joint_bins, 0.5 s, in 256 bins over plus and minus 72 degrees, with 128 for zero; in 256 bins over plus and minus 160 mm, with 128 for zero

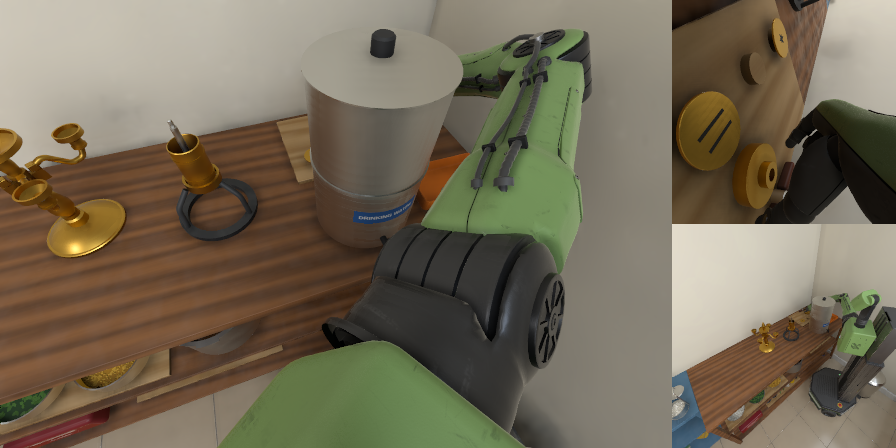R joints -36 95 63 35 33, 471 -654 52, 52 -42 -74, 62 78 0, 56, tips 15 -1 124, 15 95 126, 6 43 74, -10 40 66. Torso joints 550. Base. Camera 95 -56 533, 35 -44 -83, -78 -63 0

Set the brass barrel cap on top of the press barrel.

128 125 137 109 133 122 128 134 128 128 123 128 128 128 128 128 128 128 126 128 128 128
